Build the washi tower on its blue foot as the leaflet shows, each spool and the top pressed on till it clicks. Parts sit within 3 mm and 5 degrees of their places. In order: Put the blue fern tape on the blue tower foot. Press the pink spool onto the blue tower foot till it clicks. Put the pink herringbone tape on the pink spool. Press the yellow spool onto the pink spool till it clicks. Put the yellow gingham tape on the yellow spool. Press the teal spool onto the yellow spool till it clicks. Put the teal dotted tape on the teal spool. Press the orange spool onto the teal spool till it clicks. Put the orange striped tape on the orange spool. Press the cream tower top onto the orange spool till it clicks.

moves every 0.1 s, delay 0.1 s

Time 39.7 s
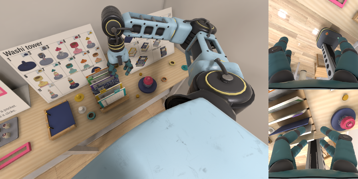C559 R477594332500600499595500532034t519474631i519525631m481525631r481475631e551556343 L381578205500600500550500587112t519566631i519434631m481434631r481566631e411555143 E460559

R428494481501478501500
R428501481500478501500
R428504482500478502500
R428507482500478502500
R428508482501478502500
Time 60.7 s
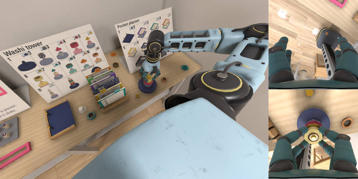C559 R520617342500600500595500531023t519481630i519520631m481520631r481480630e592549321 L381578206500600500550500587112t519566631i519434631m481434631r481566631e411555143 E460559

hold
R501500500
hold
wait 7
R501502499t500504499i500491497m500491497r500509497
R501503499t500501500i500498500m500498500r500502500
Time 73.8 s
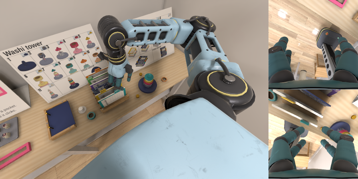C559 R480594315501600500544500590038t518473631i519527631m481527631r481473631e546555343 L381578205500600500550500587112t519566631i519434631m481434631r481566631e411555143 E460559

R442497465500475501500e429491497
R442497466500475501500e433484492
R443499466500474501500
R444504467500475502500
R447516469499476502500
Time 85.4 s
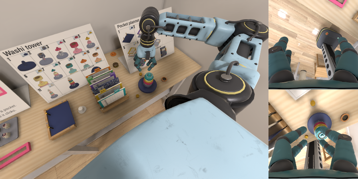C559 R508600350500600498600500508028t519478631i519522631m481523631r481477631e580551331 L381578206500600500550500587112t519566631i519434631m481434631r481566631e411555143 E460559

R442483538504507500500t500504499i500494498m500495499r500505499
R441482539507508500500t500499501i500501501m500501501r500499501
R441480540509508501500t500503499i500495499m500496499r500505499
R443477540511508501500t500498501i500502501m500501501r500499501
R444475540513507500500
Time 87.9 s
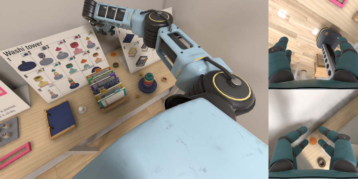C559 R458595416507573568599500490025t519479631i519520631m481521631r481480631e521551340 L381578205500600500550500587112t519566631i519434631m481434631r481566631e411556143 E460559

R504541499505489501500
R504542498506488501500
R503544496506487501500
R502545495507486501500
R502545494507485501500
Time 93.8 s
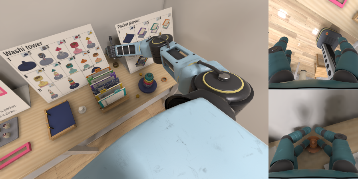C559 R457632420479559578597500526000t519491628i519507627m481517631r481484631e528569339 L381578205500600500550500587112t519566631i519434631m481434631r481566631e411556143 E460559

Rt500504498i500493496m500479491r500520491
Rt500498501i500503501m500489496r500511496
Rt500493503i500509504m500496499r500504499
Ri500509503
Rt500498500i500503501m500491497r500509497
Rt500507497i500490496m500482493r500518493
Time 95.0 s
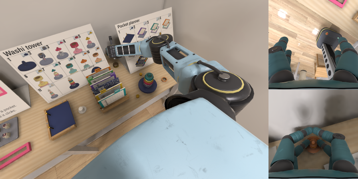C559 R457632420479559578597500526000t519490628i519507627m481517631r481483631e528569339 L381578205500600500550500587112t519566631i519434631m481434631r481566631e411556143 E460559

Rt500499501i500503501m500491497r500509497
Rt500508497i500490496m500482493r500518493
Rt500513494i500482491m500475488r500525488
hold
Rt500504498i500493496m500480491r500520491
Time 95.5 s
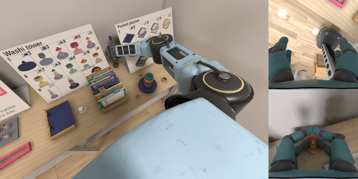C559 R457632420479559578597500526000t519493627i519505626m481516631r481484631e528569339 L381578205500600500550500587112t519566631i519434631m481434631r481566631e411556143 E460559

Rt500497501i500503501m500489496r500511496
Rt500493503i500509504m500496499r500504499
Ri500508503
Rt500498501i500502501m500491497r500509497
Rt500507497i500490496m500482493r500518493
Rt500513494i500482491m500475488r500525488
hold
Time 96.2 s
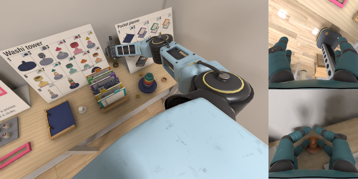C559 R457632420479559578597500526000t519491628i519507627m481517631r481484631e528569339 L381578205500600500550500587112t519566631i519434631m481434631r481566631e411556143 E460559

Rt500507497i500490494m500476489
R501499499t500501500i500498499m500485494r500515494
R503492497498502500500t500494502i500508503m500495498r500505498
R505483495495505499500t500493502i500509503m500496498
R506472494492508499500m500495499r500505499
R507465494490510498500t500502499i500497499m500487496r500513496e501477505
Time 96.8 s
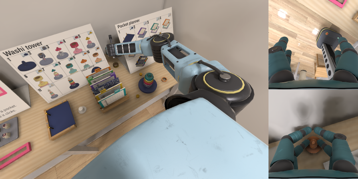C559 R458628418483562577598500522008t519487629i519512629m481517631r481483631e529566340 L381578205500600500550500587112t519566631i519434631m481434631r481566631e411556143 E460559

R504460494489512498500t500510496i500486493m500478491r500521491
R502457496489513498500t500513494i500482491m500475488r500525488
R500456497489513499500t500509496i500486493m500476489
R499455498490512499500t500502500i500497499m500484493r500516493
R497456498492511499500t500495503i500507503m500494498r500506498
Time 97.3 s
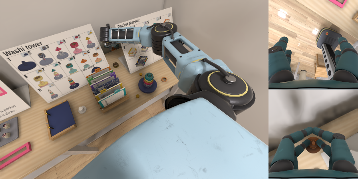C559 R458613417495572569600501506000t519493627i519505626m481516631r481484631e526557341 L381578205500600500550500587112t519566631i519434631m481434631r481566631e411556143 E460559

R497457498493510500500t500494503i500509504m500496499r500504499
R497458497494509500500
R498459497495508500500t500502499i500497499m500488496r500512496
R498460497496508500500t500510495i500486493m500479490r500521490
R499460497497507500500t500512494i500482491m500476488r500524488
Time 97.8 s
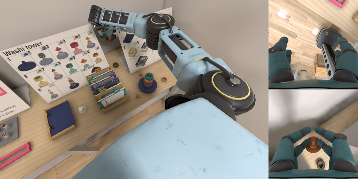C559 R457597416504578563600500494000t519491628i519507628m481516631r481484631e520550340 L381578205500600500550500587112t519566631i519434631m481434631r481566631e411556143 E460559

R499459497497506500500m500476489
R499459496497506500500t500501500i500497499m500485494r500515494
R499458494497505500500t500495503i500507503m500495499r500505499
R499457493498505500500t500493503i500509503m500497499r500503499
R500455489498503500500t500495502m500496499
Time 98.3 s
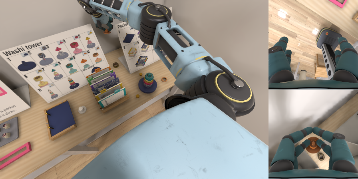C559 R456581415508580559599500486003t519489630i519509628m481516631r481484631e515543338 L381578205500600500550500587112t519566631i519434631m481434631r481566631e411556143 E460559

R501455484497502501500t500502499i500497499m500488496r500512496
R504463472496496501500t500510495i500486494m500479491r500521491
R507476458495489501500t500512494i500482491m500476489r500524489
R512496447496483500500i500486493
R518513442497480500500t500502500i500497499m500485494r500515494
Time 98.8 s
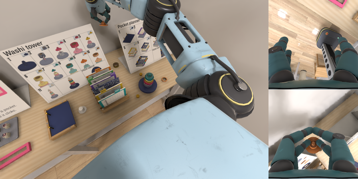C559 R457568403503582557600501494000t519493627i519505626m481515631r481486631e524538340 L381578205500600500550500587112t519566631i519434631m481434631r481566631e411556143 E460559

R526520443498481499500t500495502i500507503m500495498r500505498
R534520448499483500500t500493503i500509503m500497499r500503499
R545516458499486500500t500495502
R556515468499486500500t500502500i500497499m500489496r500511496
R566517479499485499500t500510496i500486494m500480491r500520491
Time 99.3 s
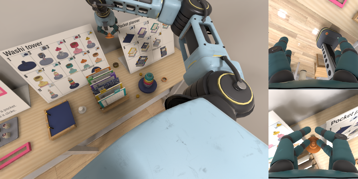C559 R469575385490582556599501516008t519488630i519512629m481516631r481484631e550542343 L381578205501600500550500587112t519566631i519434631m481434631r481566631e411556143 E460559

R572520487499483499500t500512494i500482491m500477489r500523489
R574524494499482499500i500486493
R575527497499481500500t500504499i500495498m500490496r500510496
R574530499500480500500t500497502i500505503m500503502r500497502
R574532500500480501500t500493503i500509504m500507503r500494503
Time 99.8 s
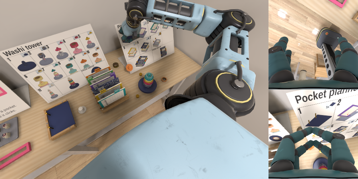C559 R496584382477582552592500540000t519492628i519505627m481506628r481494628e581548330 L381578205500600500550500587112t519566631i519434631m481434631r481566631e411556143 E460559

R573534500502481501500t500496502i500505503m500503502r500497502
R572535501503482502500t500497501i500504501m500502501r500498501e552507437 Le500501500
R570538500504483503500t500504499i500494498m500494498r500506498
R569539500505484504500t500509496i500487494m500487494r500513494
R567542499507485505500t500509496i500487494m500487494r500513494
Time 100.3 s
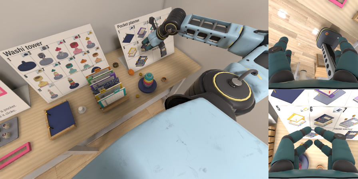C559 R523598383463580547579501561000t519492629i519506628m481507628r481494628e602550307 L381577206500600500550500587112t519566631i519434631m481434631r481566631e410556143 E460559

R566544499508487507500t500496502i500506503m500505503r500494503
R564547499509488508500m500507503r500493503e514511457
R562550499510489509500e509523464
R555552499511491509500m500504501e504538469
R546553498510493509500m500501500r500499500e499548473
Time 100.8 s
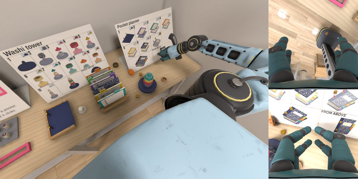C559 R547616383446569548568501573008t519488631i519512631m481512631r481488631e607556290 L381577206500600500550500587112t519566631i519434631m481434631r481566631e410556143 E460559

R532548498509495508500
R519539497507497506500
R508526498504498504500
R503514498
hold
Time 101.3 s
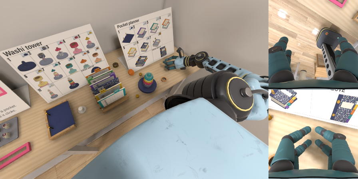C559 R555630382439560551564501577008t519488631i519512631m481512631r481488631e605570284 L381577206500600500550500587112t519566631i519434631m481434631r481566631e410556143 E460559

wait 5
R499500500
hold
hold
hold
R497489501496502494500t500490500i500510500m500510500r500490500
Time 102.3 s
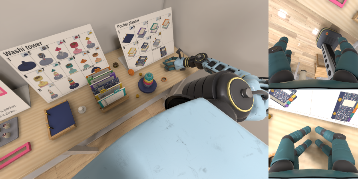C559 R555631382439560551564501577008t519488631i519512631m481512631r481488631e605571285 L381577206500600500550500587112t519566631i519434631m481434631r481566631e410556143 E460559

R493480501492504489500
R484475499488507486500
R475476496487511486500
R467481491488515489500
R462487488490518491500
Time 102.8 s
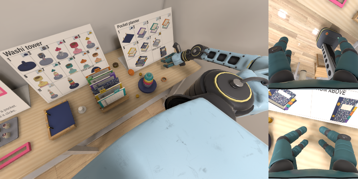C559 R550624381455576547572499569028t519478631i519522631m481522631r481478631e607551293 L381578206500600500550500587112t519566631i519434631m481434631r481566631e410556143 E460559

R461492485492521494500
R461495485494523496500
R462496485495524497500
R462496486495524497500
R462497487495524497500
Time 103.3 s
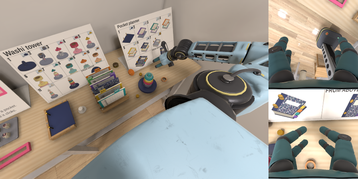C559 R535622375474583549589500546028t519478631i519522631m481522631r481478631e604548302 L381577206500600500550500587112t519566631i519434631m481434631r481566631e410556143 E460559

R462497488494524497500
R462497488493524498500
R461497487493524498500
R461497487492524499500
R460496487492523499500
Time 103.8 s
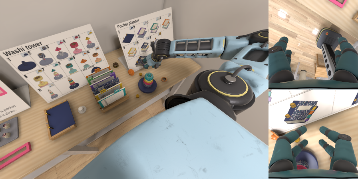C559 R521621371492588546599500516028t519478631i519522631m481522631r481478631e594551319 L381578206500600500550500587112t519566631i519434631m481434631r481566631e410556143 E460559

R460496486492523499500
R460496485492523500500
R460496484493523500500e452500536
R460497484493523501500
R461498484493523501500
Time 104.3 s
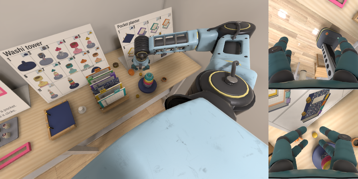C559 R505620365506593537599500485028t519478631i519522631m481522631r481478631e576552334 L381578205500600500550500587112t519566631i519434631m481434631r481566631e411556143 E460559

R462500484493524502500
R463504484493523502500
R466508485494522503500
R472511487495519503500
R479512490496515503500
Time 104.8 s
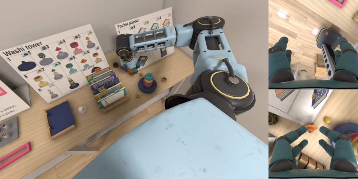C559 R492622359513596526590500456028t519478631i519522631m481522631r481478631e560554341 L381578205500600500550500587112t519566631i519434631m481434631r481566631e411556143 E460559

R488509493
R494505496
hold
hold
hold
hold
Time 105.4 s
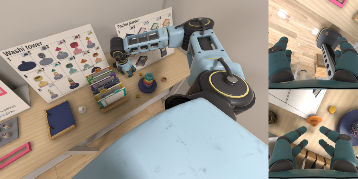C559 R488624357513596523586500449028t519478631i519522631m481522631r481478631e556555342 L381578205500600500550500587112t519566631i519434631m481434631r481566631e411556143 E460559

hold
R502500500
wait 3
R505512503499498500500
R508522506499496500500
R508526506
R506521504
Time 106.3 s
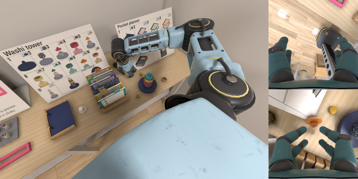C559 R490628359513597522587500451028t519478631i519522631m481522631r481478631e557556341 L381578205500600500550500587112t519566631i519434631m481434631r481566631e411556143 E460559

R504513502
R502506500
hold
Rt500506500i500494500m500495500r500505500
Rt500503499i500496499m500496499r500504499
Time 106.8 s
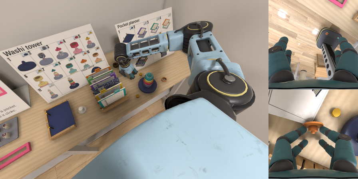C559 R491633359513597522588500452028t519478631i519522631m481522631r481478631e557557341 L381578205500600500550500587112t519566631i519434631m481434631r481566631e411556143 E460559

R501501500t500509497i500487496m500487496r500513496
Rt500514494i500478491m500481492r500519492
Rt500516494i500475489m500480491r500520491
Rm500487494r500513494
Rm500493497r500507497
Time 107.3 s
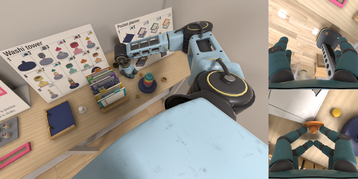C559 R491633359513597522588500452027t519479631i519522631m481506626r481494626e557558341 L381578205500600500550500587112t519566631i519434631m481434631r481566631e411556143 E460559

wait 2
R500498495500499500500
R499497490499499501500
R499495487494501504500
R499494488488503507500
R499495489483505510500
